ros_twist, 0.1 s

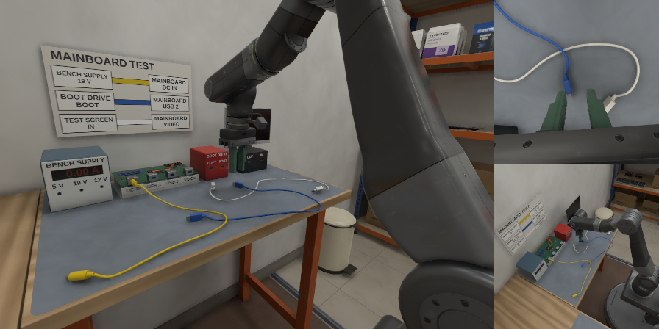R 611 -88 70, 2 1 -100, -20 98 0, 26. Base. Camera 68 310 263, 75 -61 -26, -62 -78 3

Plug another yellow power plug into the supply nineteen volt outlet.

twist: {linear: {x: -0.093, y: 0.213, z: 0.089}, angular: {x: 0.03, y: -0.10, z: 0.36}}
gripper: {position: 0.026}
cmd_vel: {linear: {x: 0.000, y: 0.000}, angular: {z: 0.00}}
